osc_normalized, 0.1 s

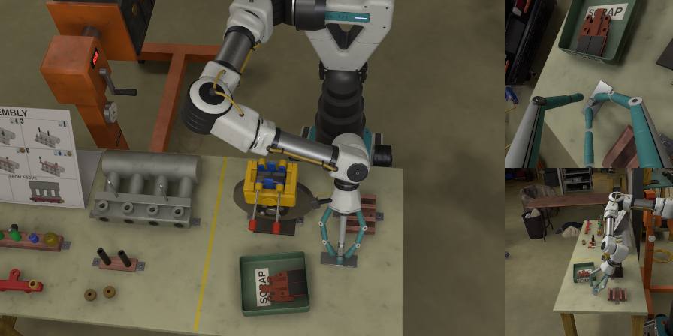R 554 45 813, 53 1 -85, -85 -1 -53, 26, tips 0 -19 199, 17 10 199, -17 10 199. Camera 1211 54 2319, -50 -16 -85, -17 98 -8

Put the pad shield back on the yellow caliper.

[0.000, 0.000, 0.000, 0.000, 0.000, 0.000, 0.73, 0.000, 0.013, 0.000, -0.006, -0.007, 0.000, 0.013, -0.007, 0.000]
